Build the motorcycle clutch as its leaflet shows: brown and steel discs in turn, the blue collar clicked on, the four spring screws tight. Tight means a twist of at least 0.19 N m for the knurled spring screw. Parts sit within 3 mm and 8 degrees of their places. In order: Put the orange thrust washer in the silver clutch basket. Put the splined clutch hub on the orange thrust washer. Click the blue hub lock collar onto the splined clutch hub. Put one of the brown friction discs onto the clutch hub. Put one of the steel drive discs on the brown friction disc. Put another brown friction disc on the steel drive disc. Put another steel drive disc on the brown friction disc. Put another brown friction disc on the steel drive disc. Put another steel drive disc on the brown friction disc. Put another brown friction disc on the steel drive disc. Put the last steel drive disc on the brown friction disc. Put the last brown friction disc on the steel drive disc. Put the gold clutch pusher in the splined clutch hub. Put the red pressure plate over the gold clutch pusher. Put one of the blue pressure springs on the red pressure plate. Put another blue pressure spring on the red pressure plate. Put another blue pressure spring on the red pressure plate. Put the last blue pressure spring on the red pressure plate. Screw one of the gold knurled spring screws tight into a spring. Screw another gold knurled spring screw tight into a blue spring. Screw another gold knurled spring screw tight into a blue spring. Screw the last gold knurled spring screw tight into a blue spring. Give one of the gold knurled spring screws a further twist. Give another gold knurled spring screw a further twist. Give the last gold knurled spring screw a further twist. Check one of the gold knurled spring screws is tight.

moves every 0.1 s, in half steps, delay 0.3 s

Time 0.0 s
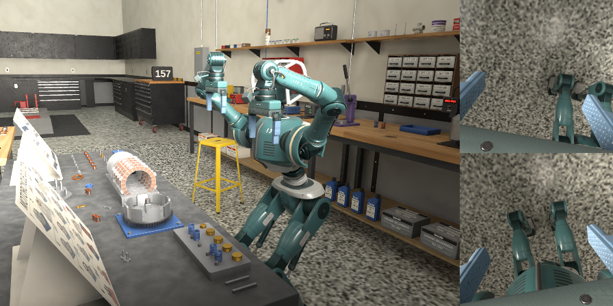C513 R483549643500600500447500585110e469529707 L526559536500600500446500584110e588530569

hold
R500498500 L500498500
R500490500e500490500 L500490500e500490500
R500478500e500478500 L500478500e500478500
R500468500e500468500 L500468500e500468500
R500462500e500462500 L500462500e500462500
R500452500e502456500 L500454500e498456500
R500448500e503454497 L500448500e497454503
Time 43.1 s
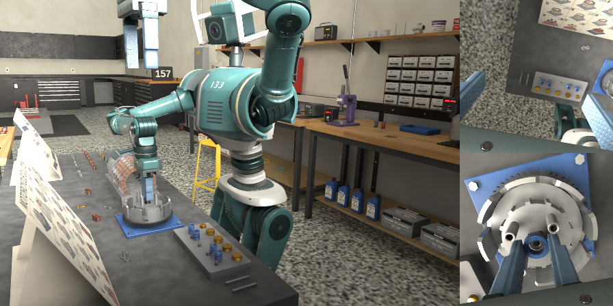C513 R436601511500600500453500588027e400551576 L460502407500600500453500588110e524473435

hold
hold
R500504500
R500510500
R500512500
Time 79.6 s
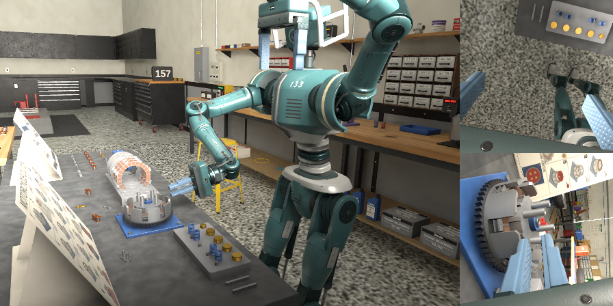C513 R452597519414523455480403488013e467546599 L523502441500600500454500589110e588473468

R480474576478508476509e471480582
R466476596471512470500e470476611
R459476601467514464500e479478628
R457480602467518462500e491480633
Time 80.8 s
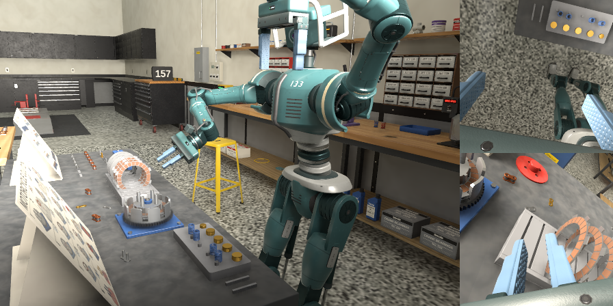C513 R434587567424551460436442549022e467534662 L523502441500600500454500589110e588473468

R443498595472532465500
R441500595474532467500
R440504591477530468500e535482539
R443508576482524475500
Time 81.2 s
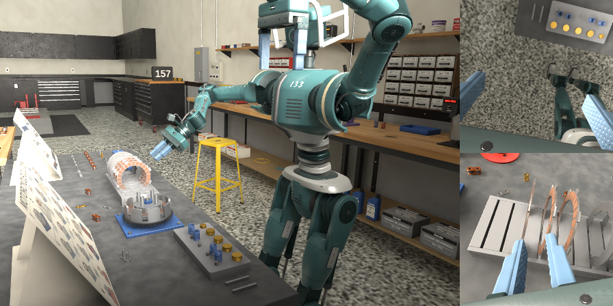C513 R422586589431563464439477576022e478531679 L523502441500600500454500589110e588473468

R453512556488518482500
R467518526494510491500
R478518503
hold
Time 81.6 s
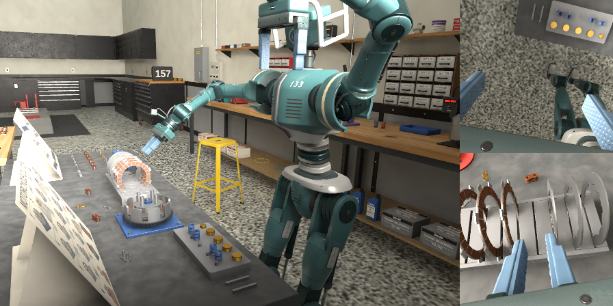C513 R410587605438571467452499588022e484528685 L523502441500600500454500589110e588473468

R497504497
hold
hold
R495504497
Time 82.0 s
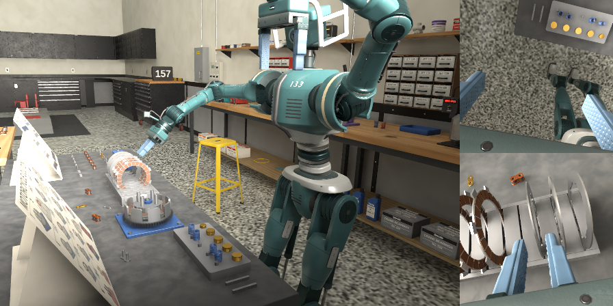C513 R408589606438571467453500588022e483529683 L523502441500600500454500589110e588473468

R490510494
R484518491
R481522490
R484520491
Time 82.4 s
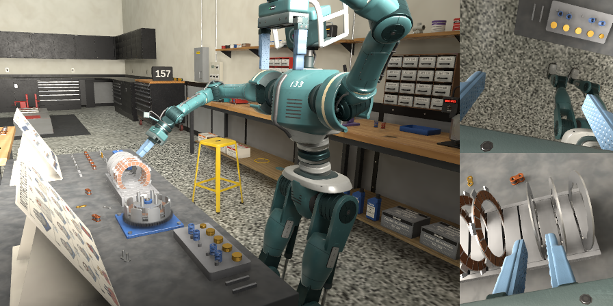C513 R406591605438571467453500588022e482529682 L523502441500600500454500589110e588473468

R488514492
hold
hold
R500500500
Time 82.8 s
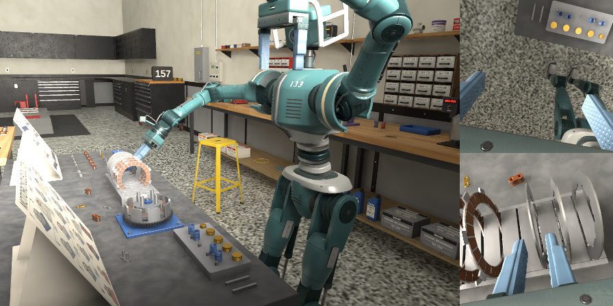C513 R403594603438571467453500588022e479531679 L523502441500600500454500589110e588473468

R500500500500500500478
hold
hold
hold
hold
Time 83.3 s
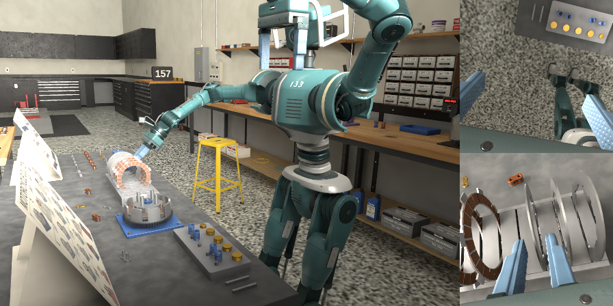C513 R403595603438571467453500588012e479531679 L523502441500600500454500589110e588473468

hold
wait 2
R500486500
R500470500
R500452500
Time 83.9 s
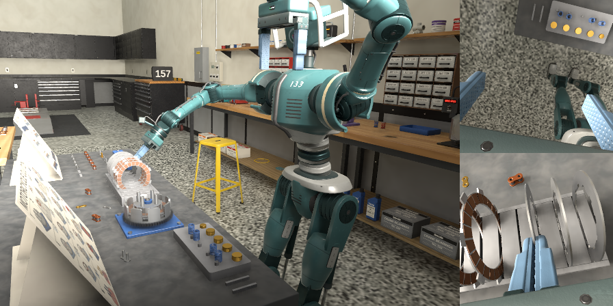C513 R403595603438571467453500588001e479531679 L523502441500600500454500589110e588473468

R502438500500498502500
R507424494506492507500
R515414486509482514500
R529404473513474520500e513478513 Le500500500
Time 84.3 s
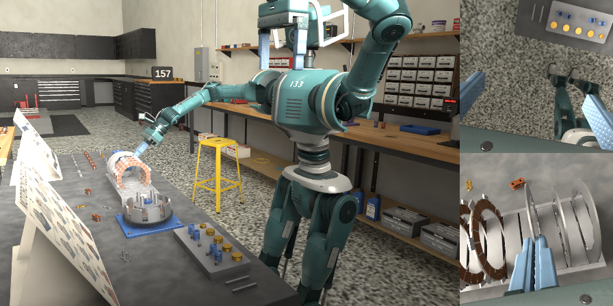C513 R403586603438571467453499588001e480528681 L523502441500600500454500589110e588473468

R544402457516468525500e510478510
R554412439519464529500e500482498
R557428426522464532500
R558448411522464534500
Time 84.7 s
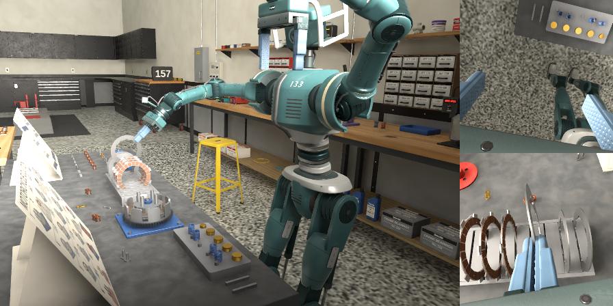C513 R409566597435566462439484578001e482524683 L523502441500600500454500589110e588473468

R560466401522464536500
R557486395523464538500
R554500394523464540500e450496433
R549518397523468540500e450496423
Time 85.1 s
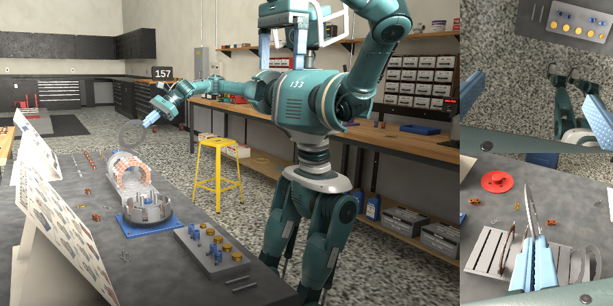C513 R420555582431557455429461558001e477522678 L523502441500600500454500589110e588473468

R546528395523468540500
R540538397524470542500
R539544397524472542500
R537554400524476542500e467528389
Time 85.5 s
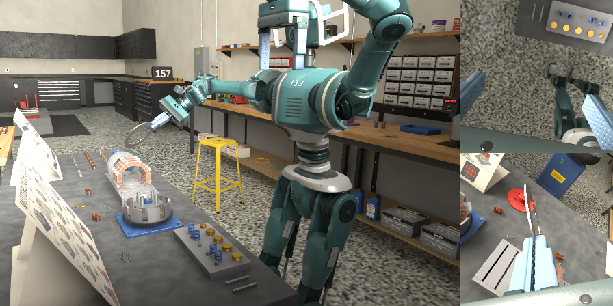C513 R432557557429544446435429527001e467522661 L523502441500600500454500589110e588473468

R534560402524478542500e477530386 Le498502500
R529568408523480540500e488538390
R524570415521482538500e497542402
R521572430518484533500e505542413
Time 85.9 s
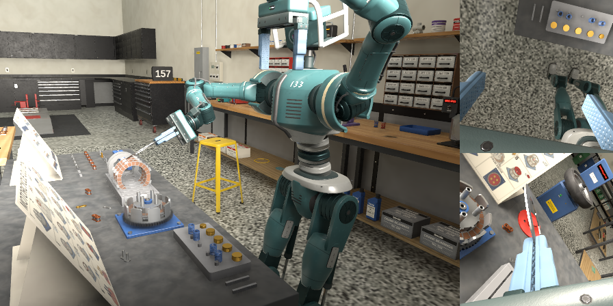C513 R439566538428534440454411505001e459528638 L523502441500600500454500589110e588474469

R515566449512490524500
R506550472507494515500
R502536489
R500516500
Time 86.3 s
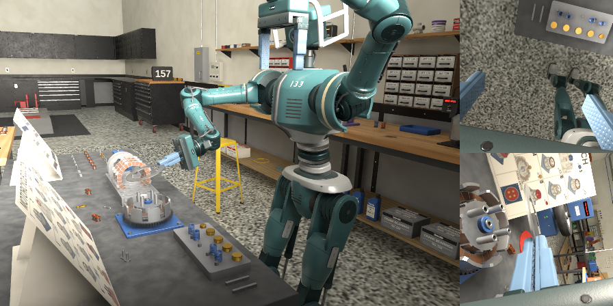C513 R444581521428524435480403487001e460537619 L523502441500600500454500589110e588473468

R500506502500500500500
hold
hold
hold
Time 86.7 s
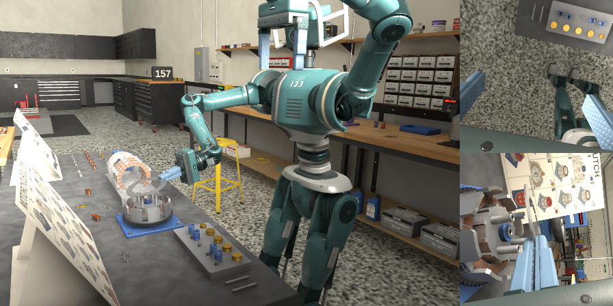C513 R445588518428522434484403484001e461540617 L523502441500600500454500589110e588473468

hold
R498498500
hold
hold
R498500500
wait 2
R500508500502500500500
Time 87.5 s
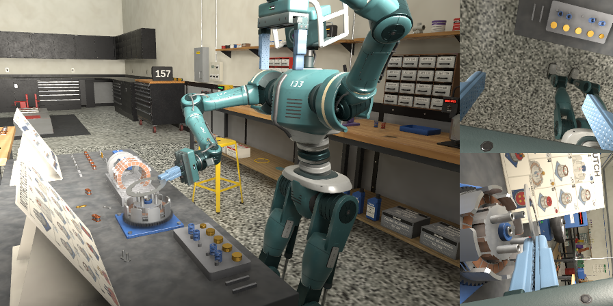C513 R444587518428522434484403484001e461540617 L523502441500600500454500589110e588473468

R500518498
R502532498502500498500
R502540498
R502538500e506518488
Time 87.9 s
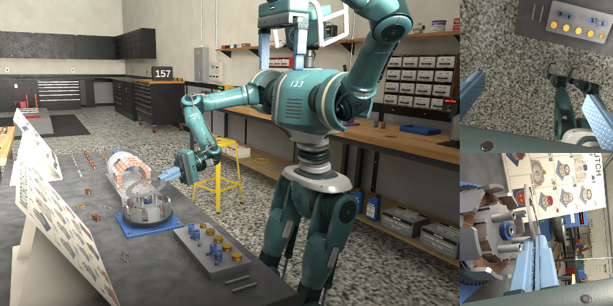C513 R444589518428523434484403483001e461541617 L523502441500600500454500589110e588473468

R502530500
R500518500
R500512500
hold
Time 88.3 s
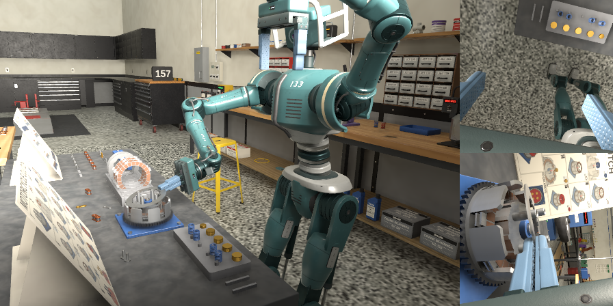C513 R444597518429524434483403483001e462545615 L523502441500600500454500589110e588473468

R500502500
hold
hold
hold
